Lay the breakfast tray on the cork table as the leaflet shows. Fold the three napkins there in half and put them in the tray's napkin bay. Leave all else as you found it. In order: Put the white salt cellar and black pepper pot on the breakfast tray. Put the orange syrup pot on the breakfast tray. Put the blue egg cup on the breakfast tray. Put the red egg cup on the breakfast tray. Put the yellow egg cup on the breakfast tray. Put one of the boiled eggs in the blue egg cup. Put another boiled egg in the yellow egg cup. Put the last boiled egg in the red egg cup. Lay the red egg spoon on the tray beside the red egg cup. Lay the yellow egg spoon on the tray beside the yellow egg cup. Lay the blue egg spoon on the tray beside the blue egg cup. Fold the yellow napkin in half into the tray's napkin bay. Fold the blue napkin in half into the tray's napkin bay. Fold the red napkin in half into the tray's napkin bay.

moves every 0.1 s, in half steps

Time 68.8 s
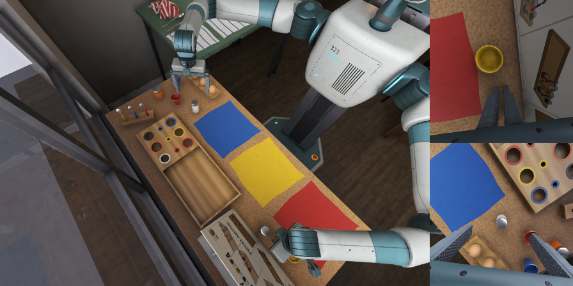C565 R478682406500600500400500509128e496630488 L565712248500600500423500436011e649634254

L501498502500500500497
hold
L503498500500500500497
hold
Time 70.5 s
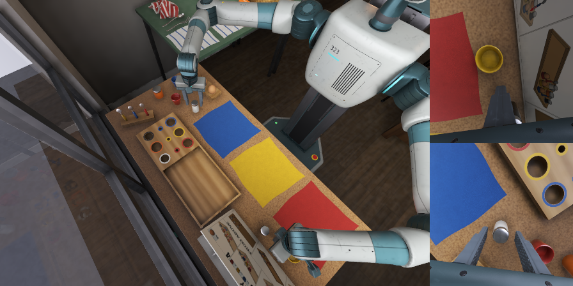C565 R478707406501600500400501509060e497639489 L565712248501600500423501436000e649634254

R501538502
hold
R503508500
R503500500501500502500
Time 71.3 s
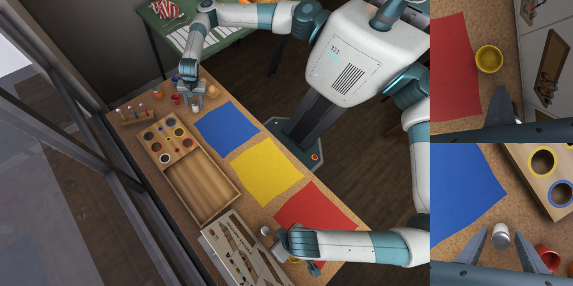C565 R478712406500600500400500509060e497641489 L565712248501600500423501436000e649634254

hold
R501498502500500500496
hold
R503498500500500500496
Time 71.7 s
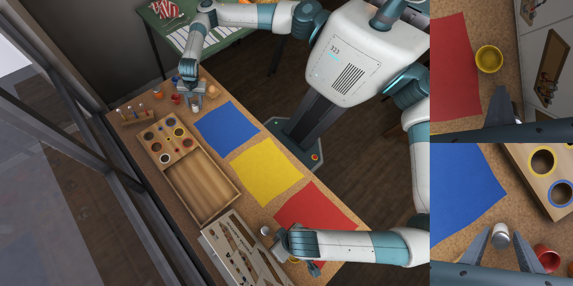C565 R478712406500600500400500509052e497641489 L565712248501600500423501436000e649634254

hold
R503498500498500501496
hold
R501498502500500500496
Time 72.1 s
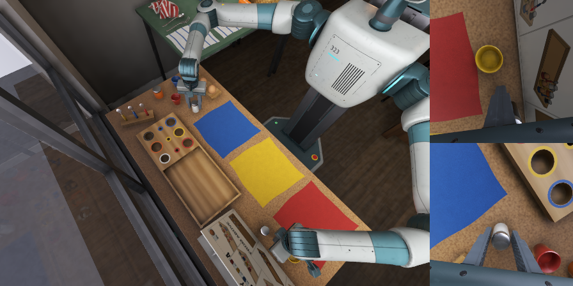C565 R478712406500600500400500509044e498641489 L565712248501600500423501436000e649634254

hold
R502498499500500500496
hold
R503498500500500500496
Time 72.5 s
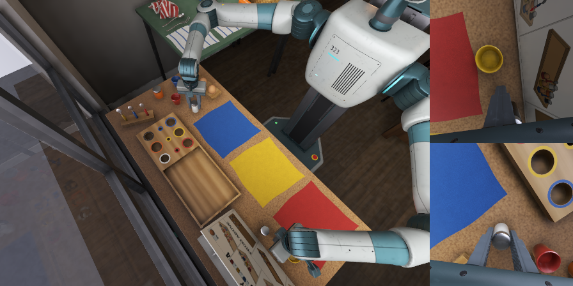C565 R478712406500600500400500509035e497641489 L565712248501600500423501436000e649634254

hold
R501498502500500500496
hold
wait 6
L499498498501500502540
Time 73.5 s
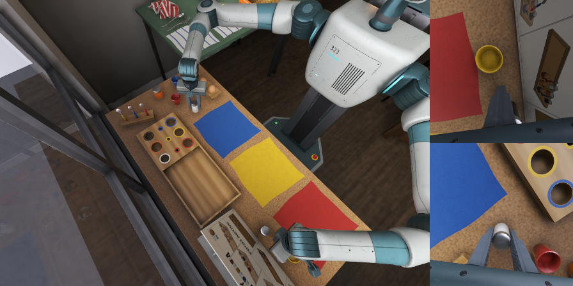C565 R478712406500600500400500509035e498641489 L565712248501600500423501436003e649634254

L496496498500500503540
L491496494500500503537
L485496494
L479494499
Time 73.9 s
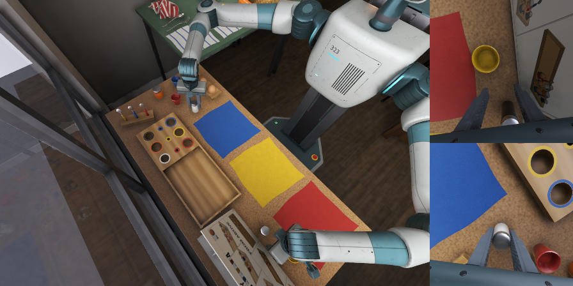C565 R478712406500600500400500509035e498641489 L563712247500600500423500436056e648634254

L475496507
L475496517
L477498523
L478498527
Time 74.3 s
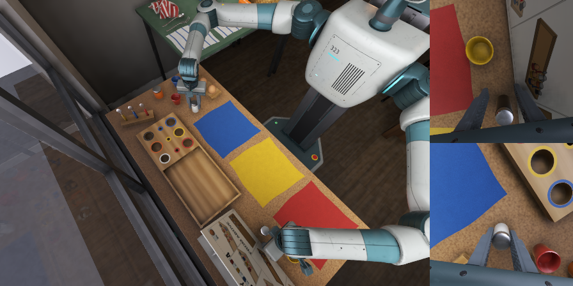C565 R478712406500600500400500509035e498641489 L558711250500600500423500436056e644634255

L481498527
L481498527
L481498527
L481498525
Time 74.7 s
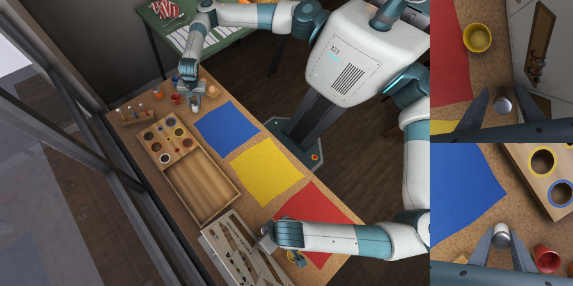C565 R478712406500600500400500509035e498641489 L555711254500600500423500436056e641634256

L483498521
L489498516
L493500510
hold
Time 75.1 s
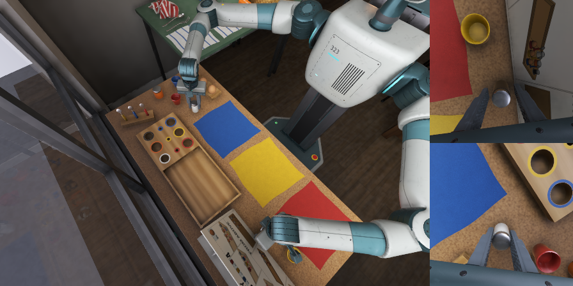C565 R478712406500600500400500509035e498641489 L553711256500600500423500436056e638635257

hold
L501498502
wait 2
L503498500500500500496
hold
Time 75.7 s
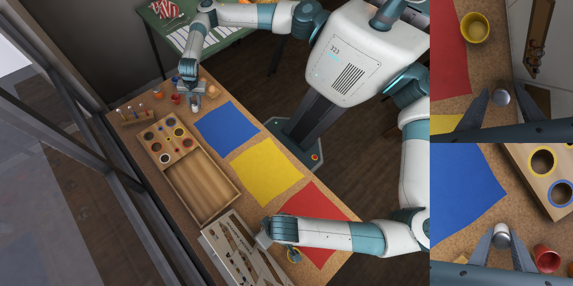C565 R478712406500600500400500509035e498641489 L552711257500600500423500436056e638635257

L503498500500500500496
L503498500500500500496
L503498500500500500496
L503498500500500500496
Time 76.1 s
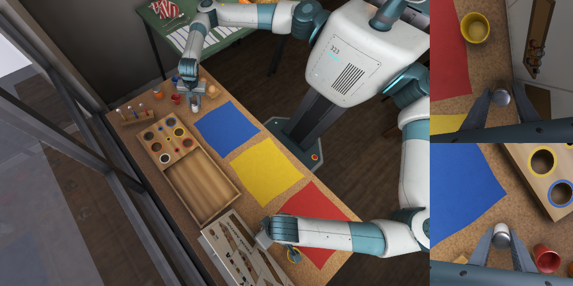C565 R478712406500600500400500509035e498641489 L552711257500600500423500436046e638635257

L503498500500500500496
L503498500500500500496
L503498500500500500496
L503498500500500500496
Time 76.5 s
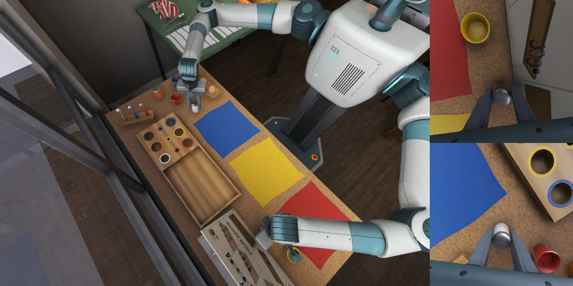C565 R478712406500600500400500509035e498641489 L552711257500600500423500436038e638635257

L501498502500500500496
L501498502500500500496
hold
L503498500498500501496
hold
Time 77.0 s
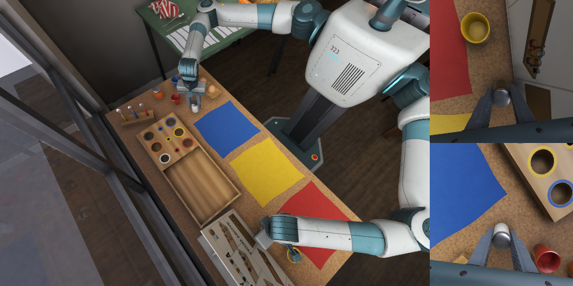C565 R478712406500600500400500509035e498641489 L552711257500600500423500436035e638635257

hold
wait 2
R501496502 L503492500
R501492502 L503484500
R501486502 L504468502
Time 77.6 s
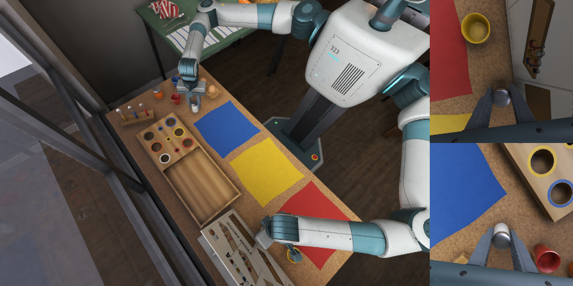C565 R477712406500600500400500509035e498641489 L552711257500600500423499436035e638634257

R503480500 L504452505
R503474500 L503434513502498499500
R503468500 L498420524
R502462499e494482492 L485422547502496499500
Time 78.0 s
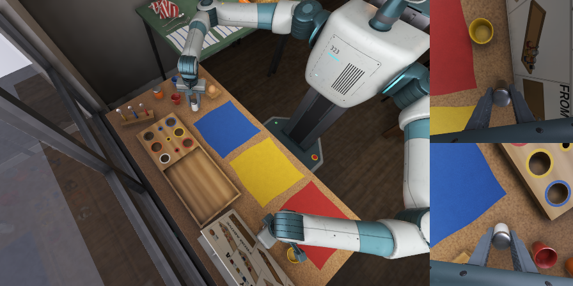C565 R477709406500600500400500509035e497640489 L553703258500600500423500436035e638630256

R502458499 L473434571502496499500e464466512
R503454498 L464452591500494500500e451472518
R503456498 L458466600500492500500
R505456496 L455474605
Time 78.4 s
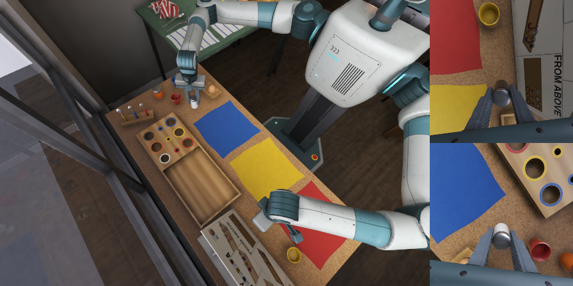C565 R477702406500600500400500509035e497637489 L548693269500600500425500434035e632625259

R504456495500496500500 L453476606501492502500
R504454492500494500500 L453478606501492502500
R506456491500490500500 L453480606501492502500
R506456488501488502500 L453480606500494500500
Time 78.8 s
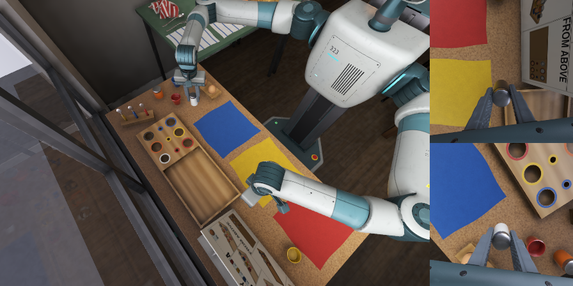C565 R478695405500600500400500506035e496635488 L539689289500600500429500430035e621623264

R506458488501488502500 L455480605500494500500
R506460488500488500500 L457480598500494500500
R506462488500490500500 L461482590503494500500
R507468490500492500500 L468484577501494502500
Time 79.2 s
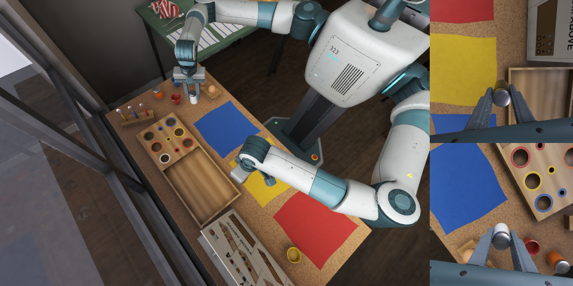C565 R478688403500600500400500499035e495633485 L531686306500600500431500427035e609621271

R506474491500492500500 L475486562
R505480494 L483488543
R504486495500496500500 L489490528500498500500
R503490498 L494494515
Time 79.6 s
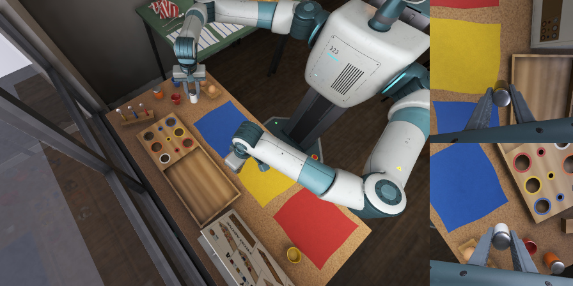C565 R478685402500600500400500496035e494632484 L527685314500600500433500426035e603621276

hold
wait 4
L504498499
R504498499
hold
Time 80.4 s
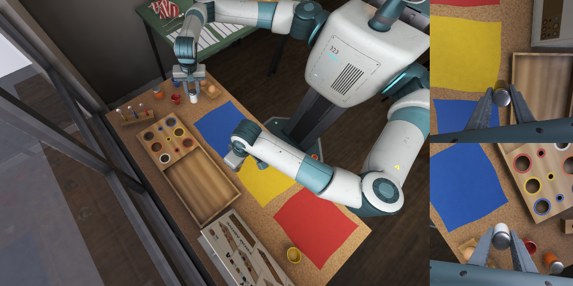C565 R478685402500600500400500495035e494632484 L526684315500600500433500426035e603620277

L504498499
hold
hold
B502498499
B507491497
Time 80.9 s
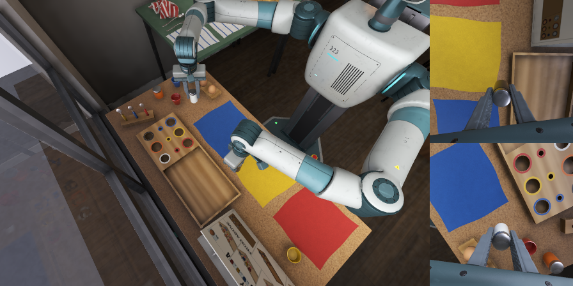C565 R478684402500600500400500496035e494632484 L526684316500600500433500426035e602621277

B515482493
B522473490
L495500504 B529464487
B534457484
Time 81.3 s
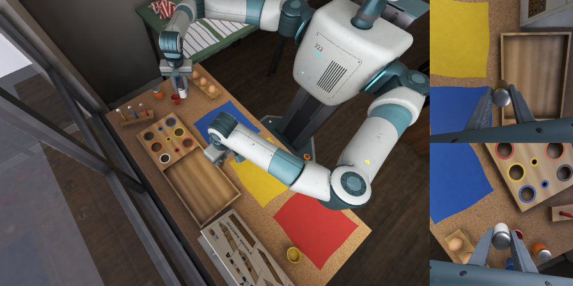C565 R465685409500600500400500498035e482632491 L510685321500600501431500428035e585621281

B538453482
B540450482
B541449481
B540450481
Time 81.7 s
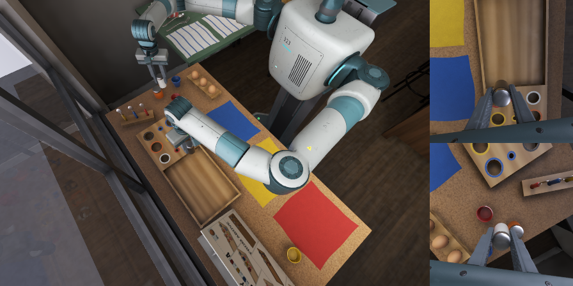C565 R434685427500600500400500504035e460632506 L474685337500600500427500432035e551620290

B537453482
B533458485
B529465487
B522473490
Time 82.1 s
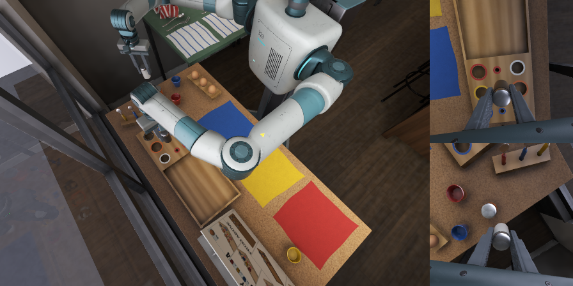C565 R414685441500600500400500509035e442632519 L450684349500600500424500435035e523620299

B515482493
B507492497
hold
hold
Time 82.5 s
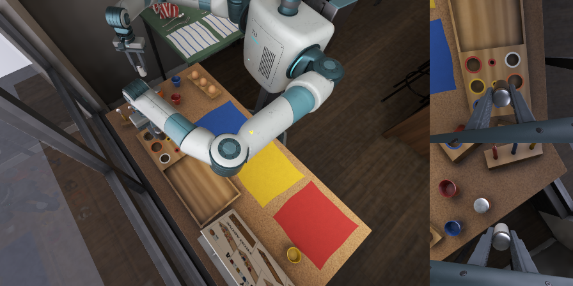C565 R410685444500600500400500510035e437632523 L446684351500600500423500436035e515620302

L497500502 B500500500
L486504508
L472510516
L462514519
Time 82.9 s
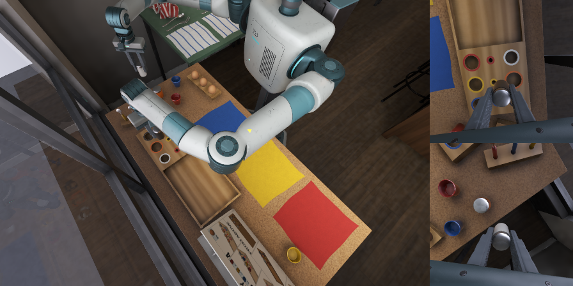C565 R410685444500600500400500510035e437632523 L442686353500600500423501436035e513621304

L451516525
L443520528
L437522533
L436526531
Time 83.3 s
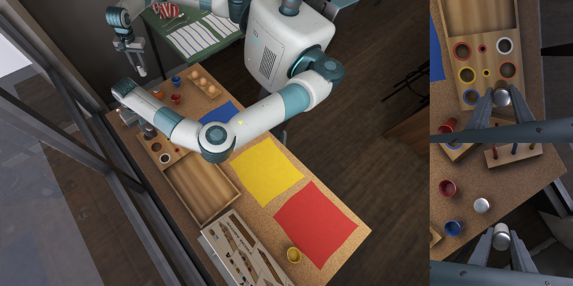C565 R410685444500600500400500510035e437632523 L432689358501600501423501436035e507623313

L440532531
L447540526
L460546520
L474550512
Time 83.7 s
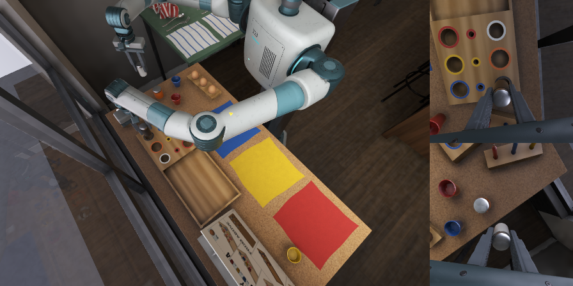C565 R410685444500600500400500510035e437632523 L424696362501600500423501436035e500626323

L489542506
L497530502500500503500
L502514499
hold
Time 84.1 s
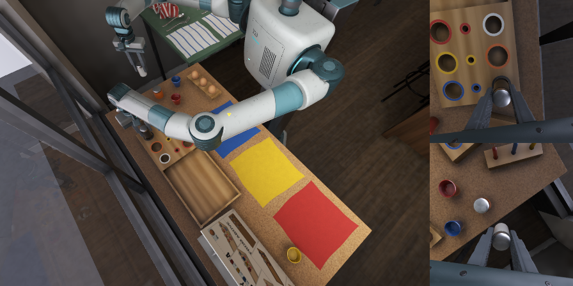C565 R410685444500600500400500510035e437632523 L422701363500600500423500436035e500630325

L504500499
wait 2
L503500500
L501502502
L501504502
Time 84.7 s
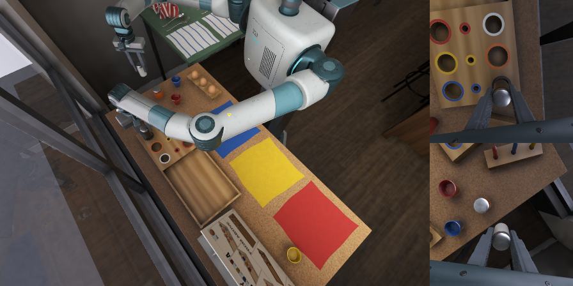C565 R410685444500600500400500510035e437632523 L422702363500600500423500436035e500630325

L502506499
L502508499
L502510499
L503510500
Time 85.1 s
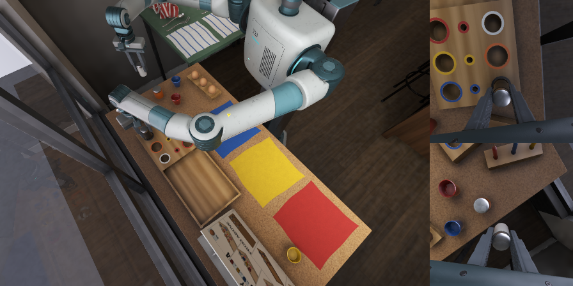C565 R410685444500600500400500510035e437632523 L422704363500600500423500436035e500631326

L503512500
L504512499
L504514499
L504514499
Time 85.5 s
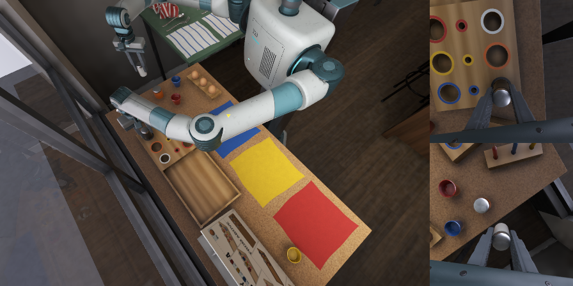C565 R410685444500600500400500510035e437632523 L422706363500600500423500436035e500633326

L504514499
L503510500
L503506500
L503502500
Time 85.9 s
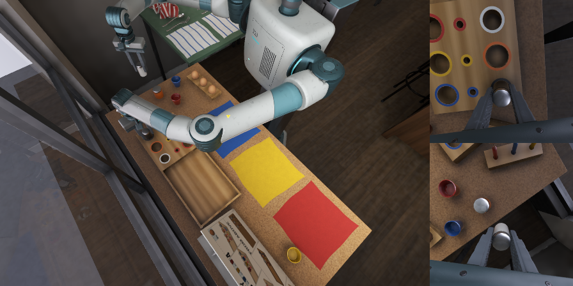C565 R410685444500600500400500510035e437632523 L422709363500600500423500436035e500634326

hold
hold
hold
L503498500500500500531
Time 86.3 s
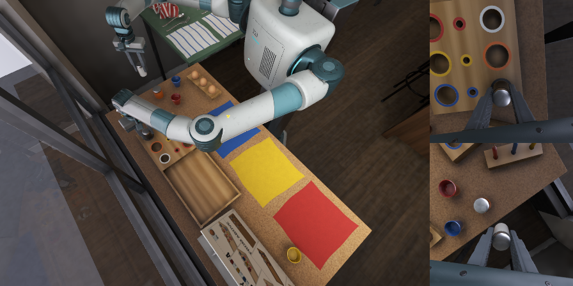C565 R410685444500600500400500510035e437632523 L422709363500600500423500436041e500634326

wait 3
L503498498
hold
hold
L503492500
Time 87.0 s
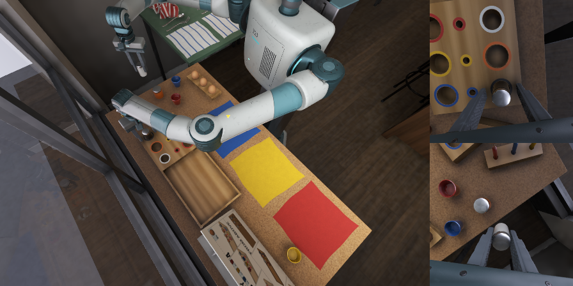C565 R410685444500600500400500510035e437632523 L422709363500600500423500436066e500634326

L503486500
L503474500
L504464499
L504450499
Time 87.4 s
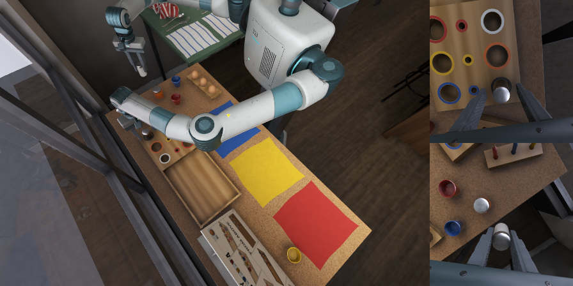C565 R410685444500600500400500510035e437632523 L422705363500600500423500436066e500632326

L504438499
L504422499
L508410497
L527406487
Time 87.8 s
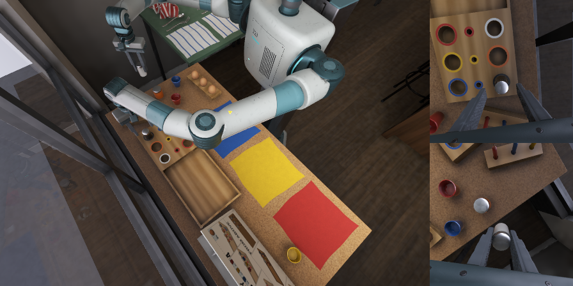C565 R410685444500600500400500510035e437632523 L423693363499600500423500436066e500626325

L552412473
L584436456
L611464441
L626484434
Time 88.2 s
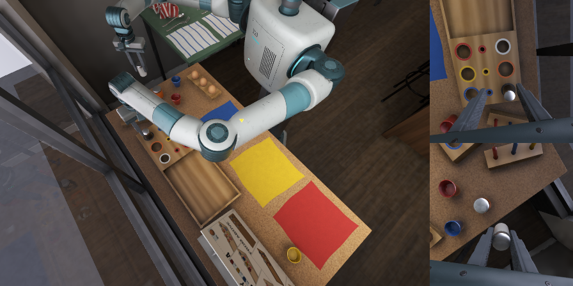C565 R410685444500600500400500510035e437632523 L436683355499600500423499436066e507619312

L632494429
L633498431
L633500431
L633500431
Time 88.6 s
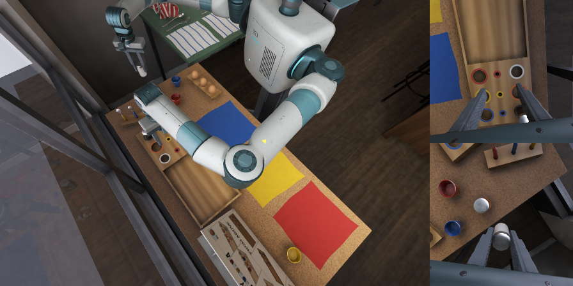C565 R410685444500600500400500510035e437632523 L455682345498600500423499436066e523620294

L635500430
L635500430
L635500430
L633500426
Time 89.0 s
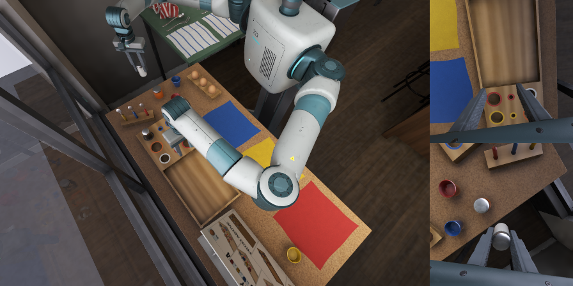C565 R410685444500600500400500510035e437632523 L479682332498600500423499436066e543620280

L631500425
L629500422
L626500418e642502455
L623502414e648500463
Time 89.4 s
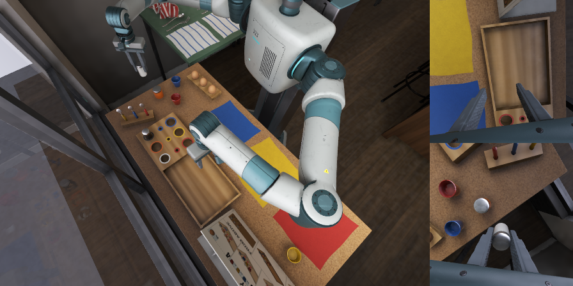C565 R410685444500600500400500510035e437632523 L500682319499600500423499436066e566621270

L620502411e654498471
L618502407
L613500404
L609500402
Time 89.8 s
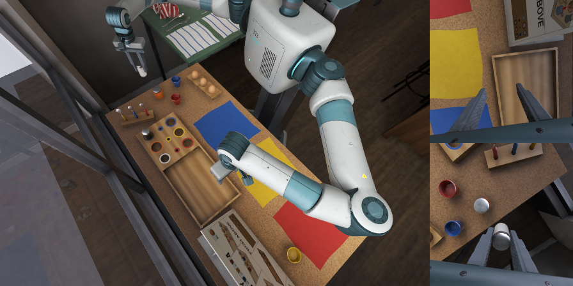C565 R410685444500600500400500510035e437632523 L516683305499600500423499436066e592622266

L608502400
L605502397
L603502394
L600502391
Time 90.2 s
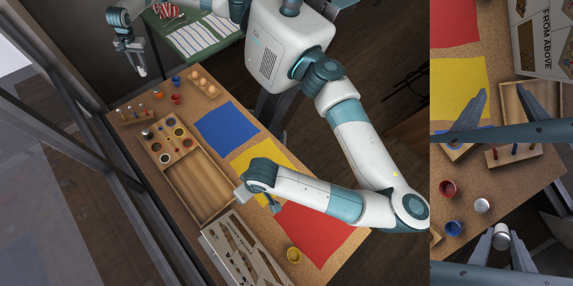C565 R410685444500600500400500510035e437632523 L534683288499600501423500436066e617623268

L600502391
L599502392
L599502392
L599502392
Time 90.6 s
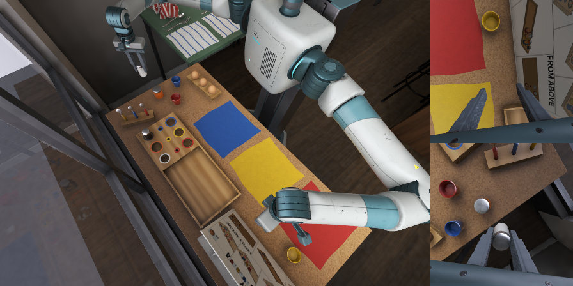C565 R410685443500600500400500510035e437632523 L552684267499600501423500436066e635624273

L599502392
L594502396
L589504402
L579512412
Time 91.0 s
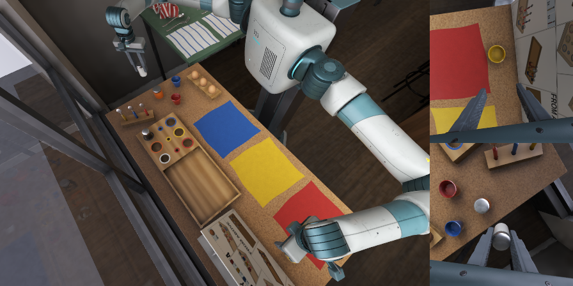C565 R410685443500600500400500510035e437632523 L567685249499600501423500436066e646623278

L570520424
L557530439
L546536452
L533536465
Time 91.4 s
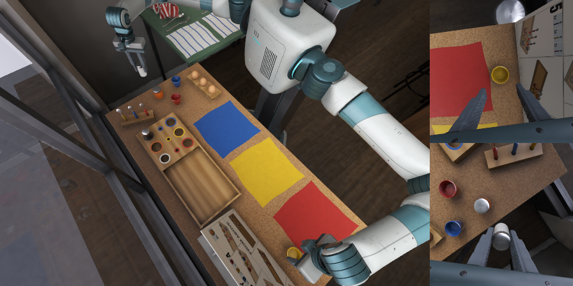C565 R410685443500600500400500510035e437632523 L576690239500600501423500436066e650623281

L525534473
L517524482
L510516490
L505508496
